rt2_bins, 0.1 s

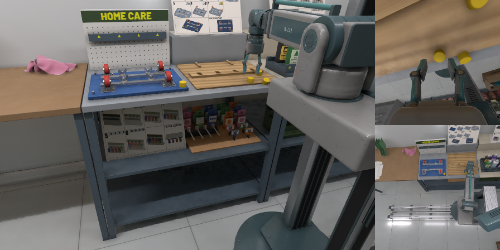R 0 -511 865, 1 0 -100, -97 25 -1, 48. Base. Camera 583 512 1202, -23 -84 -49, -97 25 1

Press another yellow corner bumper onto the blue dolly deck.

0 128 127 127 128 128 128 128 128 128 128
